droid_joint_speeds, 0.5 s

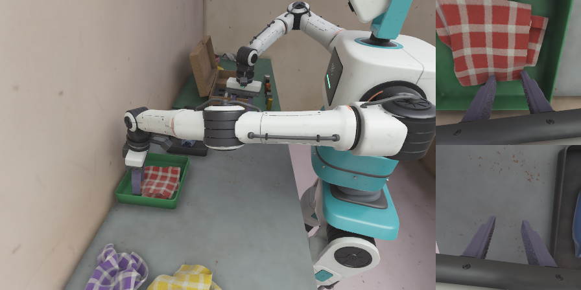R joints 112 47 -125 115 96 -67 -27, 407 -220 113, 0 0 -100, 100 -1 0, 50. L joints 84 10 -113 36 -80 64 -135, 663 181 22, 16 3 -99, -31 95 -2, 47. Torso joints 388. Base. Camera 260 681 624, 21 -78 -58, -96 -28 4

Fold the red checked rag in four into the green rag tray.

[0.00, 0.00, 0.00, 0.00, 0.00, 0.00, 0.00, 0.61, -0.03, -0.04, 0.01, -0.07, 0.00, 0.00, -0.02, 0.63, 0.000, 0.000, 0.000, 0.000]
